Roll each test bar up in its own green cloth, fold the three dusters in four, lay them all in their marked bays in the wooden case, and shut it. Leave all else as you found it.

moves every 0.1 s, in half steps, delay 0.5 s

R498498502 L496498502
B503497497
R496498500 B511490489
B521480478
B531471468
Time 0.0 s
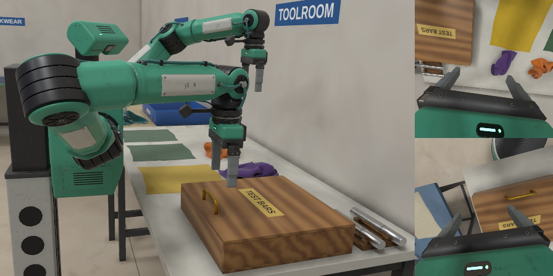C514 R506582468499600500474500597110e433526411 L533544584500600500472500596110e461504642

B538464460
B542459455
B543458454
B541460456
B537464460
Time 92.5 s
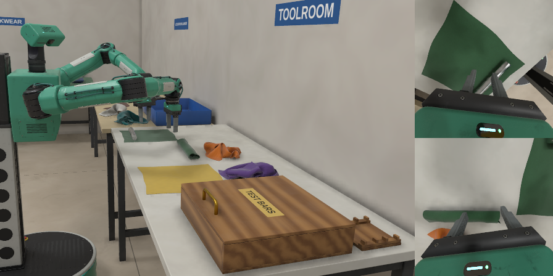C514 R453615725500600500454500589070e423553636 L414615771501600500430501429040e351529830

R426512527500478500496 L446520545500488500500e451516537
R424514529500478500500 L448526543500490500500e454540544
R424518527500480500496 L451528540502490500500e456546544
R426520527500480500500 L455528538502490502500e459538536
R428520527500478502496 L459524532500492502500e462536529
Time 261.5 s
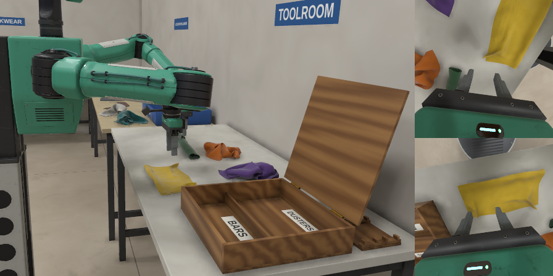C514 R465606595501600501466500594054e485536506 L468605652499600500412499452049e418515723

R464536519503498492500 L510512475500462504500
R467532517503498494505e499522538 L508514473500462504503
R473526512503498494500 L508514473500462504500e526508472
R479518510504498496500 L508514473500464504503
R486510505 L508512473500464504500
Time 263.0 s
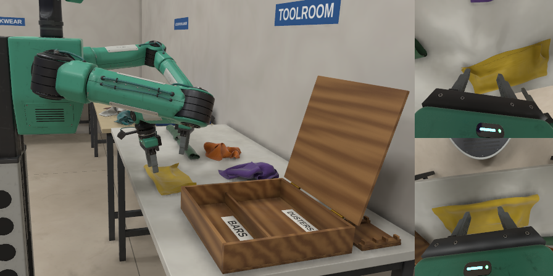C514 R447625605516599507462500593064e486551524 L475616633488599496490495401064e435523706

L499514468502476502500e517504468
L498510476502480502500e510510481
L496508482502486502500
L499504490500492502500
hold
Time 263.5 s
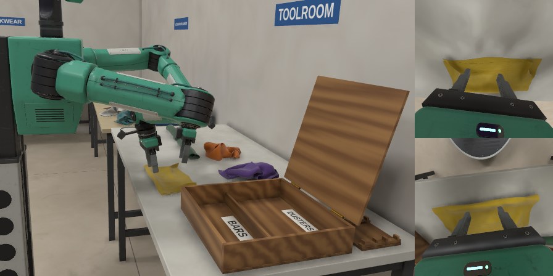C514 R447625605516599507462500593064e486551524 L475622622485599494522498402064e440527698

L498498500
hold
R498500500 L498500500
R498506500 L496506500
R500514500 L496514500
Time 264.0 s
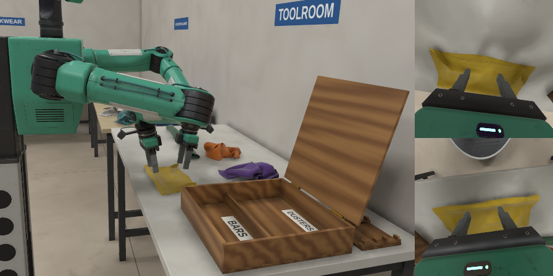C514 R447625605516599507462500593064e486551524 L475625616483598494538500407064e443528692

R500520500 L494518501
R502522500 L494522499
R502522500 L494524499
R500522500 L496522500
R500518500500500498500 L496518500
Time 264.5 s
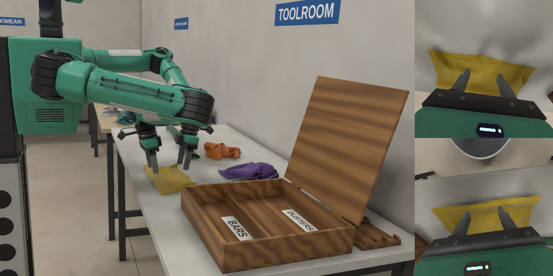C514 R447626605516599507462499593064e486551524 L475626617483598493538500407064e443529692

R500514500 L496514500
hold
R498502500
L498498500
hold
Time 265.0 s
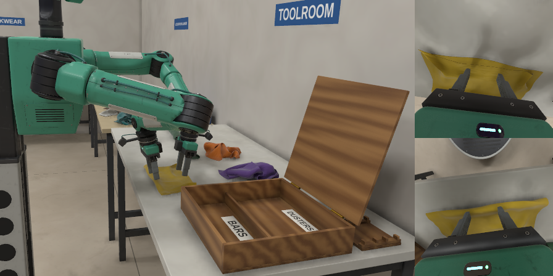C514 R448632605516599507462500593064e485555524 L474632616483598493538500407064e443532692

R498500500 L498500500
R498504500 L498504500
R498510500 L498510500
R498512500 L498512498
R498510500 L498510498
L498504500
hold
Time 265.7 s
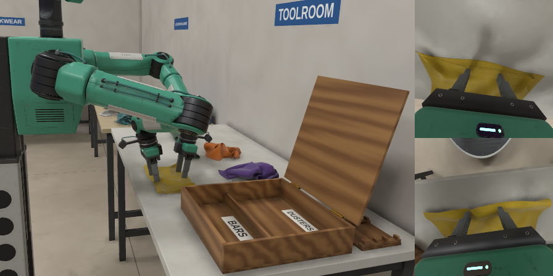C514 R448634605516598507462500593064e485556525 L474634617483598493538500407064e444534691

hold
R498506498500500500494 L498504500500500500495
hold
hold
hold
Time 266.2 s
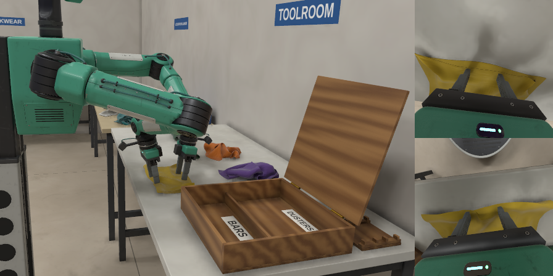C514 R448636606517598507462500593064e485557525 L474636616483598494538500407064e444535691

R498506500498500502495 L498504500500500500495
hold
R498506498500500500500
hold
R498506498500500500494 L498504500500500500494
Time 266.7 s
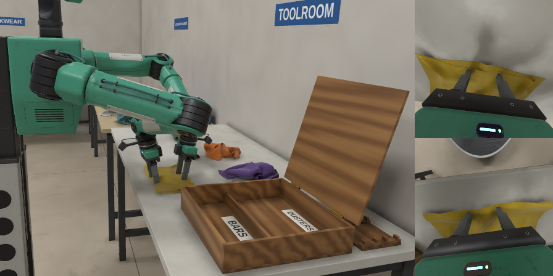C514 R448635606517598507462500593059e485557525 L474636616484598494538500407059e444535691

hold
hold
hold
R498506500500500500494 L496504500500500500494
hold
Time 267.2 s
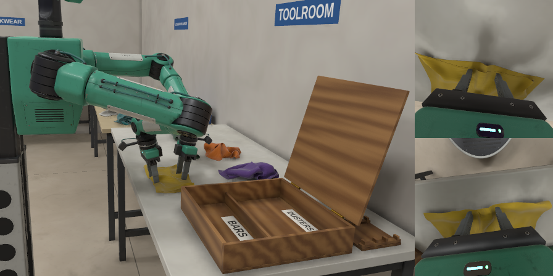C514 R448636606516598507462500593048e485557525 L474636616484598494538500407048e444535691

hold
hold
R500506498500500500495 L498504500500500500494
hold
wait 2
R498506498500500500494 L498504500500500500495
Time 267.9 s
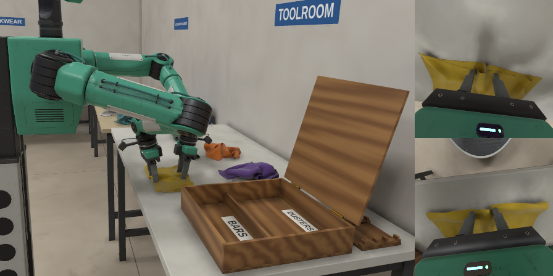C514 R448636606516598507462500593043e485557525 L474636616484598494538500407043e444535691

hold
hold
hold
R498506500498500500494 L496504502500500500494
hold
hold
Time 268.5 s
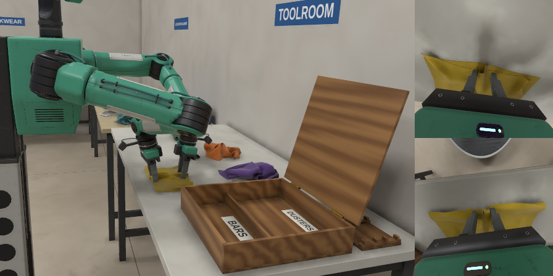C514 R448635606516598507462500593032e485557524 L474636616484598494538500407032e444535691

hold
R498506498500500500494 L498504500500500502494
hold
hold
hold
R500506498500500500493 L498504502500500500494
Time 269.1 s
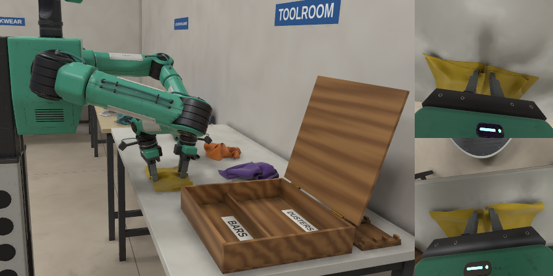C514 R448636606516598506462500593027e485557525 L474636616484599494537500407026e444535691

Re500498500
hold
hold
hold
R500500500 L498498500
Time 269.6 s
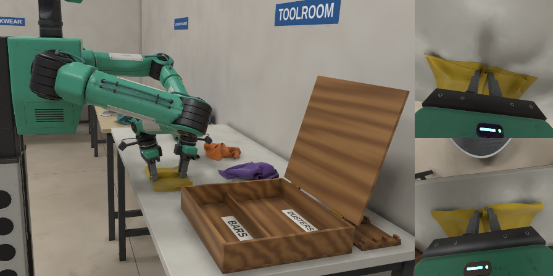C514 R448635606517598507462500593016e485557525 L474636616483598493538500407015e444535691

hold
R498500500
L498500500
hold
R498500500500500500496 L498500500500500500496
R498502500 L498502500
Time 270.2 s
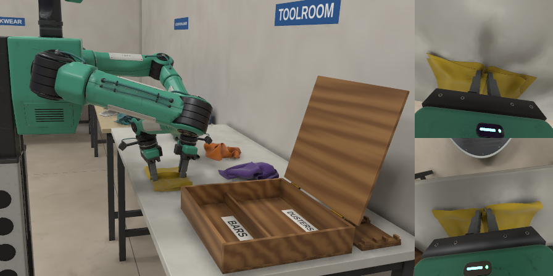C514 R449635606516598507462500593015e485557525 L474636616483598493538500407015e444535691

R498504500 L498504500500500498500
R498504498500500500494 L498504500500500498494
hold
hold
R498504500500500500495 L498504500500500500494
R498504500500500500495 L498504500500500500494
